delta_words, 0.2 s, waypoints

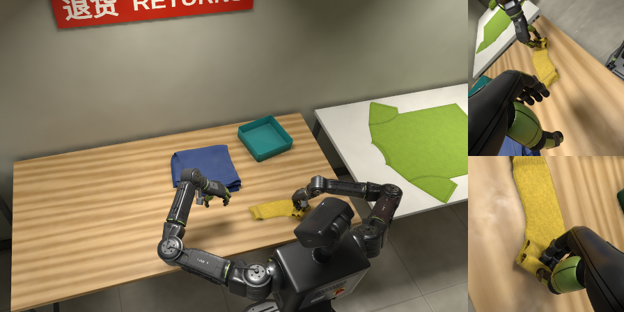R 446 1628 1056, 33 93 -15, -74 36 56, 2, tips 16 40 123, 21 57 125, 4 58 125, -13 54 122, -28 56 109. L 38 1489 975, 0 100 0, -98 0 -21, 59, tips 15 -10 125, 21 -84 125, 4 -84 125, -13 -85 121, -28 -87 110. Base. Camera 1673, 6 77 64, 100 -8 0

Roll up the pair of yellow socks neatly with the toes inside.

R left 10 up 10 away 4 tipaway 1 ccw 7 tipright 6 close 2t501506498i500495498m500499499l500499500 L right 0 tipaway 0 open 1t500500500i500501500m500502500r500500500l500501500 B501500500
